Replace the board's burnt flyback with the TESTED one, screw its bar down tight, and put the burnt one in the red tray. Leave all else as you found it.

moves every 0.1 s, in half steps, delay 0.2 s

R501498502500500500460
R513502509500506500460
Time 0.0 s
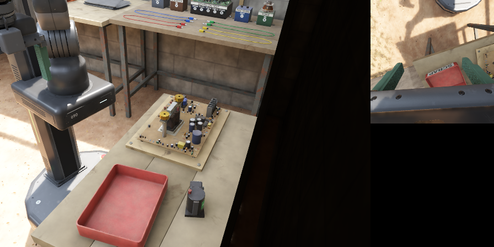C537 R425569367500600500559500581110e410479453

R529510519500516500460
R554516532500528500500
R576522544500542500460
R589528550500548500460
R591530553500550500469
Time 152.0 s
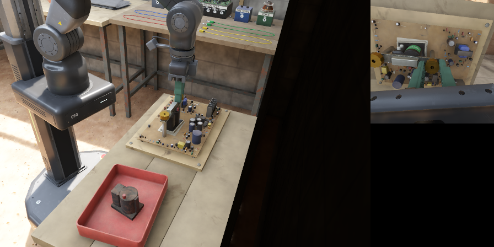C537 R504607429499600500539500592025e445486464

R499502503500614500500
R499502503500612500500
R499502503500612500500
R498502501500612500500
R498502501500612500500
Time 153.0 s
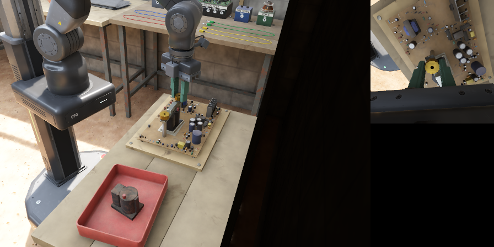C537 R504607429500600500559500419025e445486464

R501502502500566500505
R501502502500524500500
hold
R499500498500492500500
R496500498500450500500
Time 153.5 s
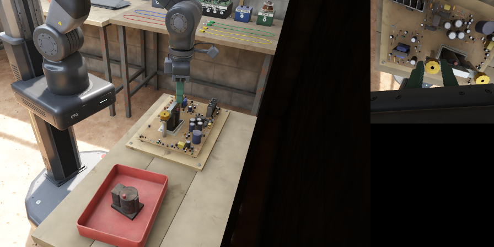C537 R504608429500600500502500400035e445486464

R497498499500408500500
R498498501500388500500
R498500501500384500500
R498500501500384500500
R498498501500384500500
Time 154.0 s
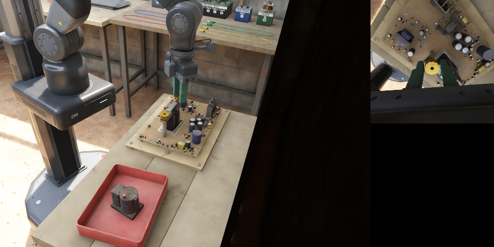C537 R504608429500600500555500417030e445486464

R498498501500384500500
R497498499500384500500
R497500499500384500500
R498500501500384500500
R498498501500384500500
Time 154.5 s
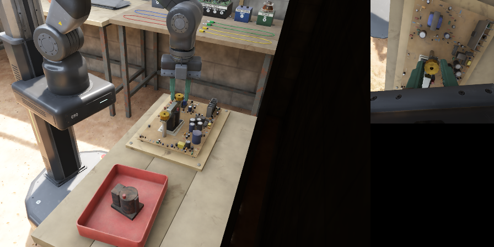C537 R504608429500600500599500510030e445486464

R498498501500386500500
R497498499500386500500
R497500499500384500500
R498500501500384500500
R498498501500384500500
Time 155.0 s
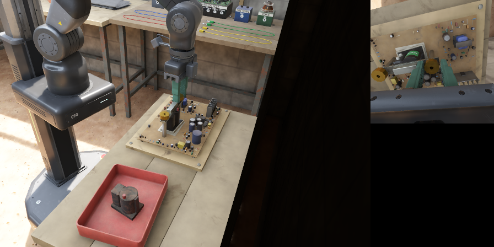C537 R504608429500600500537500593030e445486464

R498498501500384500500
R497498499500384500500
R497500499500384500500
R500500500500384500500
R498498501500384500500
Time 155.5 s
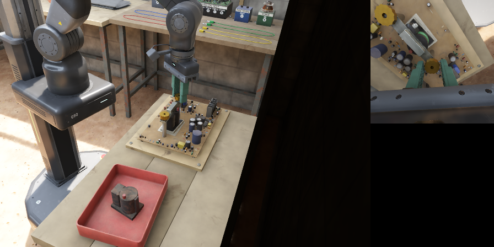C537 R504608429500600500435500576030e445486464

R498498501500384500500
R498498501499384498500
R498500501499384498500
R497498499500386500500
R497498499500394500500
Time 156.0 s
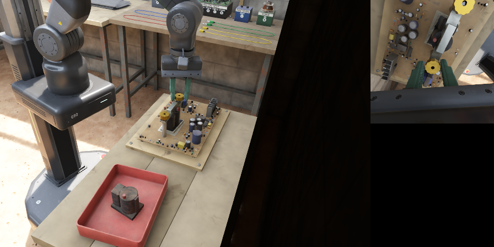C537 R504608429500600500403500478030e445486464

R498498501500432500500
R498500501
R498500501500496500500
hold
hold
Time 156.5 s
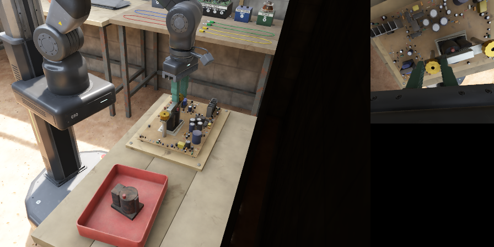C537 R504608429500600500443500418030e445486464

R497498499500500500491
hold
hold
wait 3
R500498500500508500495
R500498500500550500500
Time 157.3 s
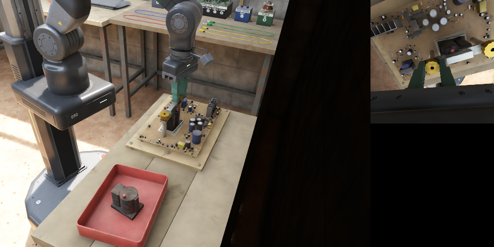C537 R504608429500600500443500418025e445486464

R500498500499592498500
R500500500499612498500
R500500500500616500500
R500500500500616500500
R500500500499616498500
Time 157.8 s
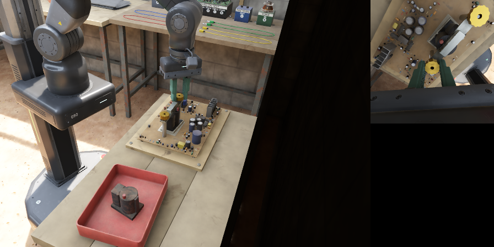C537 R504608429500600500402500482025e445486464

R500500500500616500500
R498500501500616500500
R498500501499616498500
R498500501500616500500
R498500501500616500500
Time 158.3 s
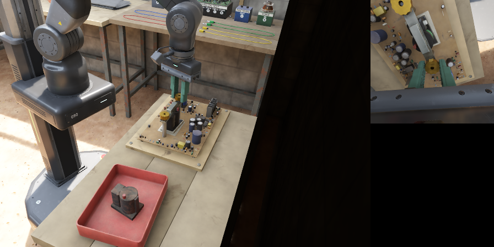C537 R504608429500600500431500572025e445486464

R498500501500616500500
R498500501500616500500
R498500501500616500500
R498500501500616500500
R498500501500616500500
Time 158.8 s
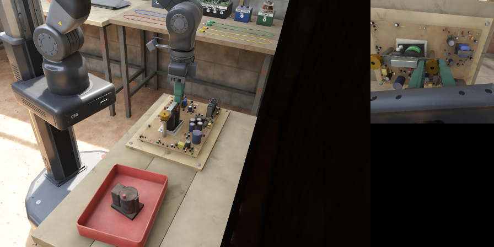C537 R504608429500600500542500591025e445486463

R498500501500616500500
R498500501500616500500
R498500501500616500500
R499500503500616500500
R499500503500616500500
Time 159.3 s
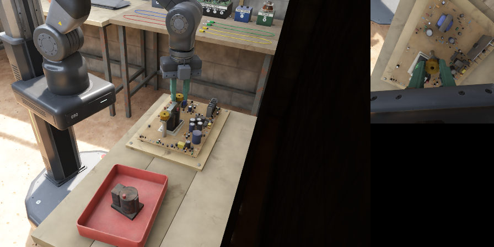C537 R504608429500600500599500516025e445486463

R499500503500616500500
R500500500500616500500
R500500500500616500500
R500500500500616500500
R499500503500608500510
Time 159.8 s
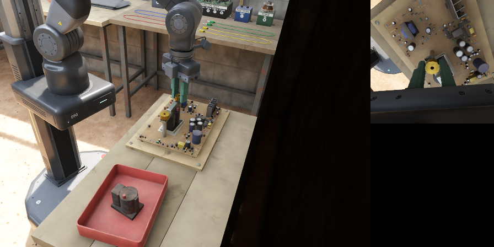C537 R504608429500600500560500420025e445486464

R499500503500568500505
hold
R499500498
R499500498500500500500
hold
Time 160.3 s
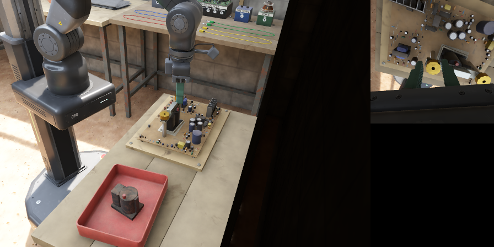C537 R504608429500600500502500400030e445486464

R498498501500492500500
R497498499500450500500
R497498499500408500500
R498498501500388500500
R498498501500384500500
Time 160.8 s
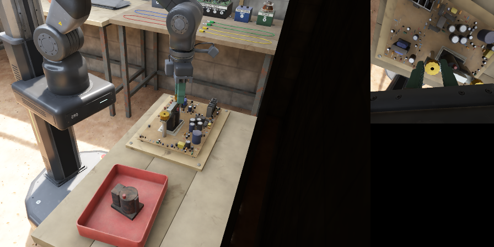C537 R504608429500600500536500407030e446486464

R498498501500384500500
R497498499502386499500
R498498501502384499500
R498498501500384500500
R498500501500384500500
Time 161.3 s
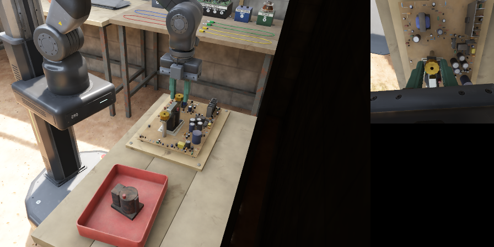C537 R504608429500600501599500488030e445486463

R497500499500384500500
R497498499500384500500
R498498501500384500500
R498498501500384500500
R497498499500384500500
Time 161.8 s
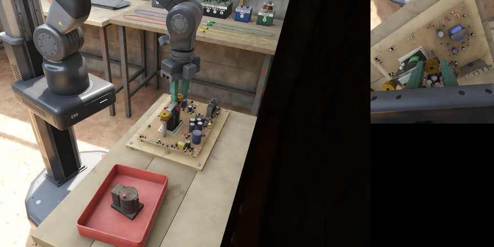C537 R504608429500600500565500576030e445486463

R497498499500386500500
R498500501500386500500
R498500501500384500500
R498498501500384500500
R498498501499384498500
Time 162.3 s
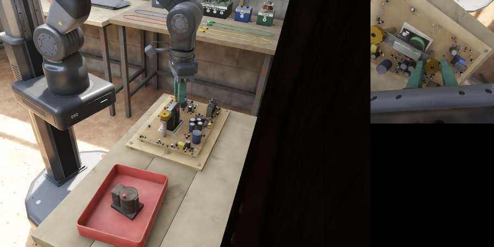C537 R504608429499600500463500593030e446486464

R498498501499384498500
R497498499500384500500
R499498498500384500500
R500500500500384500500
R498500501500384500500
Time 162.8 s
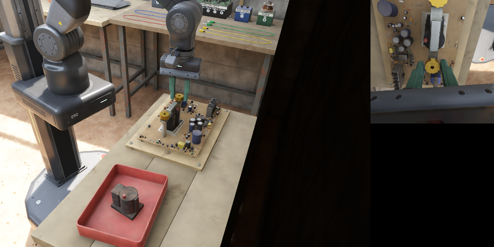C537 R504608429500600500401500510030e445486464

R498498501500384500500
R497498499500392500500
R497498499500434500500
R498498501500476500500
R498498501
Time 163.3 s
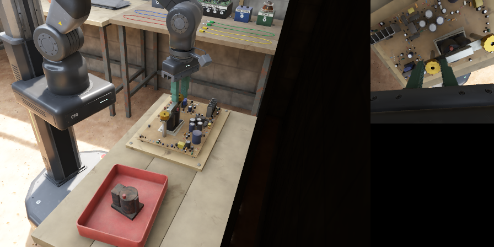C537 R504608429500600500439500421030e445486464

hold
R498500501500502500491
hold
hold
R497498499
hold
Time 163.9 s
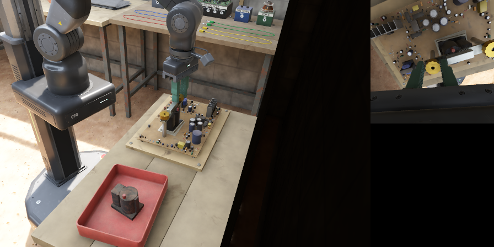C537 R504608429500600500442500418030e445486464

hold
R498498501502508499500
R498498501501548497495
R498498501499590498500
R498498501500610500500
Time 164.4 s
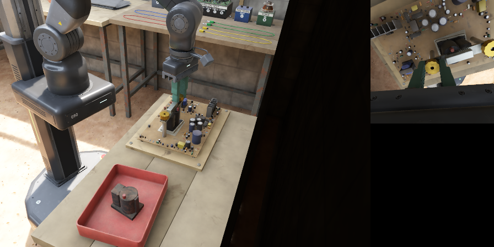C537 R504608429500600500440500420025e445486464

R499498503500616500500
R499498503500616500500
R499498503500616500500
R499498503500616500500
R499498503500616500500
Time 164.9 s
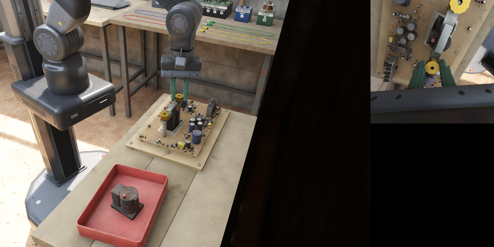C537 R504608429500600500400500504025e445486464

R499498503500616500500
R501498502500616500500
R501498502500616500500
R501498502500616500500
R501498502500616500500
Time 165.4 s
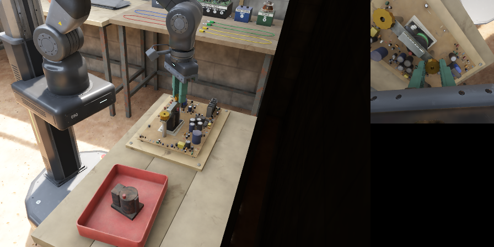C537 R504608429500600500468500595025e446486464

R501498502500616500500
R501498502500616500500
R500498500500616500500
R500498500500616500500
R500498500498616501500
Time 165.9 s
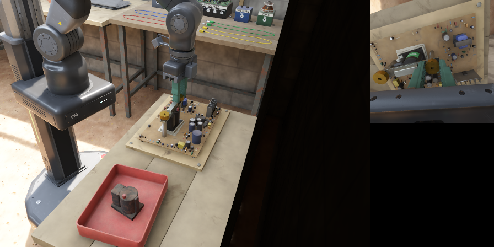C537 R504608429500600501569500573025e445486463

R500498500498616501500
R500498500500616500500
R500498500500616500500
R500500500500616500500
R500500500500616500500
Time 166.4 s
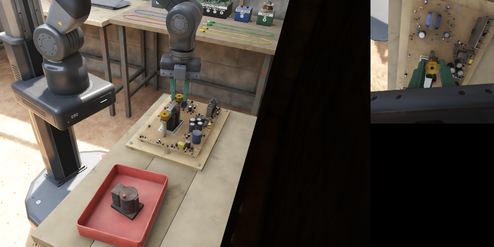C537 R504608429500600500599500483025e445486463

R500500500500616500500
R498500501500616500500
R498500501500608500510
R498500501500568500505
R498500501500524500500
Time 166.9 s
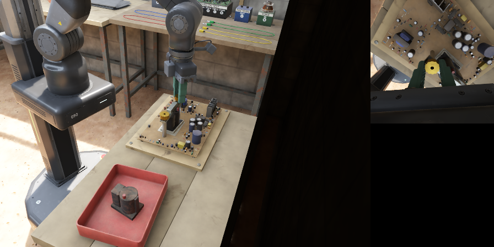C537 R504608429500600500531500405025e445486463

hold
hold
hold
R499498498500492500500
R498498501500452500500
